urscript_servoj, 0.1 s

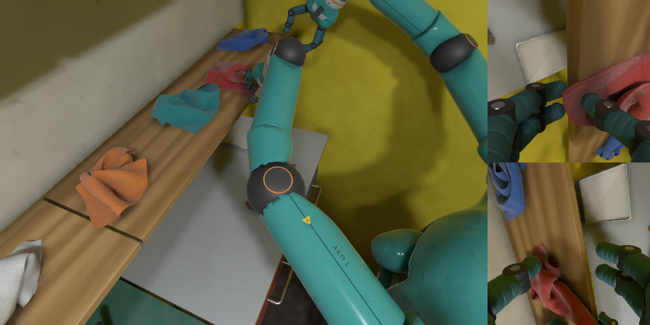R joints 105 65 -52 68 81 -86 -161, 644 -308 1298, 65 9 -76, -75 -10 -65, 50, tips 0 -34 146, 12 33 147, -12 33 147. L joints 115 17 -64 52 -110 74 69, 639 -129 1205, 63 -24 -74, 78 21 59, 13, tips 0 20 145, 12 -10 147, -12 -10 147. Torso joints 482. Base. Camera 146 392 1659, 52 -47 -71, -72 -69 -7
servoj([1.8298, 1.1390, -0.9038, 1.1810, 1.4101, -1.5041, -2.8136]) # right
rq_move(154) # right
set_thumb([0.000, -0.034, 0.146]) # right
set_index([0.012, 0.033, 0.147]) # right
set_middle([-0.012, 0.033, 0.147]) # right
servoj([2.0085, 0.2946, -1.1137, 0.9011, -1.9149, 1.2836, 1.2053]) # left
rq_move(228) # left
set_thumb([0.000, 0.020, 0.145]) # left
set_index([0.012, -0.010, 0.147]) # left
set_middle([-0.012, -0.010, 0.147]) # left
set_torso([0.482])
set_base([0.000, 0.000, 0.0000])

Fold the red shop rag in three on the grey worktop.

rq_move(153) # right
servoj([2.0127, 0.2898, -1.1116, 0.8848, -1.9113, 1.2830, 1.1945]) # left
rq_move(238) # left
set_index([0.012, -0.005, 0.147]) # left
set_middle([-0.012, -0.005, 0.147]) # left
